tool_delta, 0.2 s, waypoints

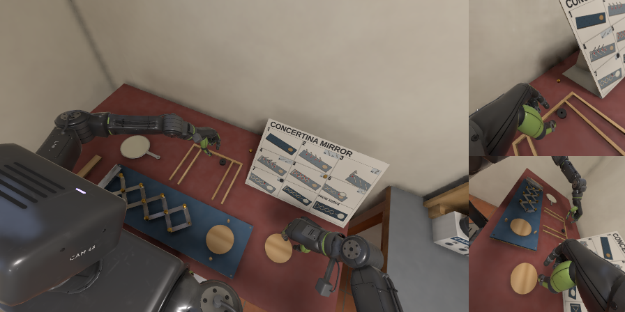R 210 678 137, 0 100 0, -72 0 69, 10, tips 15 29 125, 15 64 125, 7 43 74, -10 40 66, -21 39 59. L -42 746 510, 27 94 -21, -67 3 -74, 15, tips 15 -26 124, 15 -68 125, 6 -44 74, -10 -40 66, -21 -39 59. Base. Camera 838, 5 84 54, 100 -6 0

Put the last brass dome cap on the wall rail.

R500500500500500500501t500500500i500500500m500501499r500500500l501499499 L519450510501500500501t500500500i500500500m500501499r500500500l500500500 B500500500
